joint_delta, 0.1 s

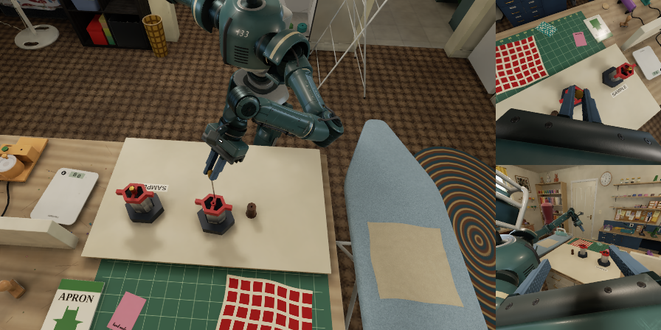R joints -4 77 55 119 -26 69 -43, 289 -261 515, 27 96 -12, 94 -24 24, 110. L joints 79 67 -45 98 -108 94 27, 528 414 347, 57 4 -82, 7 -100 0, 15. Torso joints 465. Base. Camera 716 764 980, -37 -40 -84, -76 65 2

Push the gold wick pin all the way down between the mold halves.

R500500500500500500500500 L489494495501489481507493 B500500500
